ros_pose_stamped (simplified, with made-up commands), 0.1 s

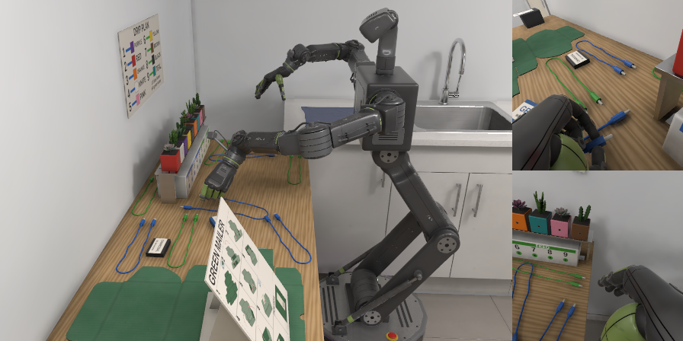R 430 -299 198, 11 41 -91, 96 -27 0, 96, tips 15 -12 123, 21 106 124, 4 106 125, -13 107 122, -28 104 102. L 624 315 26, 40 -12 -91, -28 -96 0, 1, tips 17 -35 105, 18 -58 108, 6 -43 65, -10 -41 58, -22 -41 53. Base. Camera 375 1712 764, 5 -91 -41, -100 -6 -1
right_pose: {position: {x: 0.4301, y: -0.2993, z: 0.1984}, orientation: {x: -0.777, y: -0.590, z: -0.174, w: 0.132}}
right_gripper: {position: 0.0960}
right_thumb: {thumb_x: 0.0149, thumb_y: -0.0121, thumb_z: 0.1230}
right_index: {index_x: 0.0211, index_y: 0.1057, index_z: 0.1242}
right_middle: {middle_x: 0.0039, middle_y: 0.1063, middle_z: 0.1253}
right_ring: {ring_x: -0.0125, ring_y: 0.1067, ring_z: 0.1216}
right_little: {little_x: -0.0281, little_y: 0.1044, little_z: 0.1022}
left_pose: {position: {x: 0.6242, y: 0.3149, z: 0.0264}, orientation: {x: 0.967, y: -0.139, z: 0.213, w: 0.030}}
left_gripper: {position: 0.0008}
left_thumb: {thumb_x: 0.0171, thumb_y: -0.0351, thumb_z: 0.1054}
left_index: {index_x: 0.0183, index_y: -0.0582, index_z: 0.1076}
left_middle: {middle_x: 0.0064, middle_y: -0.0435, middle_z: 0.0654}
left_ring: {ring_x: -0.0098, ring_y: -0.0406, ring_z: 0.0579}
left_little: {little_x: -0.0216, little_y: -0.0405, little_z: 0.0525}
base: {forward: 0.0000, left: 0.0000, turn_left: 0.000}

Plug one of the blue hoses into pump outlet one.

right_pose: {position: {x: 0.4298, y: -0.2991, z: 0.1986}, orientation: {x: -0.777, y: -0.590, z: -0.174, w: 0.131}}
right_thumb: {thumb_x: 0.0149, thumb_y: -0.0120, thumb_z: 0.1231}
right_index: {index_x: 0.0211, index_y: 0.1056, index_z: 0.1242}
left_pose: {position: {x: 0.5832, y: 0.3141, z: 0.0415}, orientation: {x: 0.967, y: -0.137, z: 0.213, w: 0.032}}
left_gripper: {position: 0.0000}
left_thumb: {thumb_x: 0.0182, thumb_y: -0.0399, thumb_z: 0.1037}
left_index: {index_x: 0.0190, index_y: -0.0531, index_z: 0.1051}
left_middle: {middle_x: 0.0064, middle_y: -0.0440, middle_z: 0.0634}
left_ring: {ring_x: -0.0099, ring_y: -0.0411, ring_z: 0.0571}
left_little: {little_x: -0.0214, little_y: -0.0410, little_z: 0.0518}
base: {forward: 0.0000, left: -0.0001, turn_left: 0.000}
